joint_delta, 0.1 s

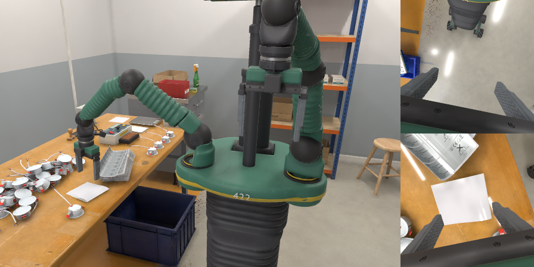R joints 77 43 -18 90 16 44 -86, 57 -710 107, -3 -8 -100, 26 96 -9, 96. L joints -15 19 4 47 -1 114 18, 444 73 522, 0 0 -100, 0 100 0, 110. Torso joints 593. Base. Camera 1111 93 762, -90 -24 -35, -26 96 1

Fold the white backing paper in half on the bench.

R508471493443487611507500 L500500500500500500501500 B500500500
